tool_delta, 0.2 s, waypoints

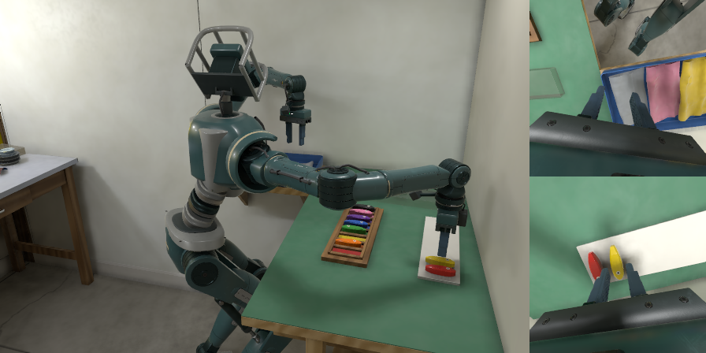R 447 599 1001, -1 100 0, 40 1 92, 29. L 102 469 1574, 0 100 -1, -76 0 66, 45. Base. Camera 658, -1 36 93, 100 3 0

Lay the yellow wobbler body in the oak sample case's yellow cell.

R500500505500500501500 B500500500
